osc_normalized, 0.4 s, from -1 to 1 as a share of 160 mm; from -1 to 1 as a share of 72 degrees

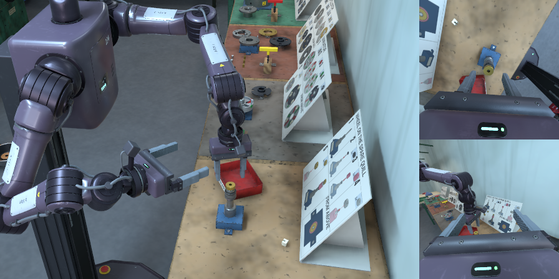R 409 -290 407, 71 70 -8, 71 -71 1, 110. L 484 -60 186, 0 0 -100, -95 -30 0, 60. Base. Camera 587 -1157 1082, -12 81 -57, 99 13 -1

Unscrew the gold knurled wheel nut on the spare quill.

[0.000, 0.002, 0.000, 0.000, 0.000, 0.000, -1.00, -0.006, 0.010, -0.002, 0.000, 0.000, 0.000, -0.09, 0.000, 0.000, 0.000]
